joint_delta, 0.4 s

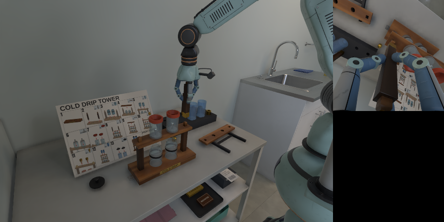R joints -31 21 101 -11 54 -53, 430 220 294, 5 -10 -99, 0 100 -10, 18, tips 0 -14 145, 15 7 146, -17 10 146. Torso joints 308. Base. Camera -106 705 568, 74 -52 -42, -57 -82 3

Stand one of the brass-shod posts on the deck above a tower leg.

R506504512511479500485t500510495i480493489m520493490 B500500500
